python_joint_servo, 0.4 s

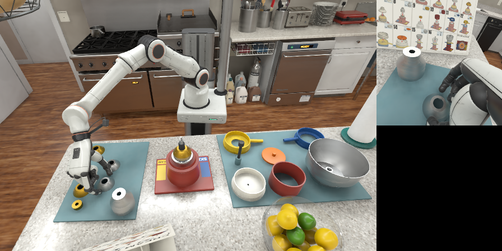R joints 42 44 73 31 60 -72, 689 -341 948, 1 34 -94, 100 -9 -3, 41, tips 22 23 170, 22 109 171, 9 62 106, -14 57 94, -31 55 84. Torso joints 529. Base. Camera 1152 64 1653, -76 -9 -64, -9 100 -3
arm.servo_j([0.726, 0.771, 1.282, 0.533, 1.041, -1.257])
arm.gripper.move(0.041)
arm.move_thumb(0.022, 0.023, 0.170)
arm.move_index(0.022, 0.109, 0.171)
arm.move_middle(0.009, 0.062, 0.106)
arm.move_ring(-0.014, 0.057, 0.094)
arm.move_little(-0.031, 0.055, 0.084)
torso.move(0.529)
base.move(0.000, 0.000, 0.000)

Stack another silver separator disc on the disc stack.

arm.servo_j([0.727, 0.785, 1.289, 0.553, 1.022, -1.272])
arm.move_index(0.021, 0.110, 0.171)
arm.move_middle(0.009, 0.062, 0.105)
arm.move_ring(-0.014, 0.057, 0.093)
arm.move_little(-0.030, 0.056, 0.084)
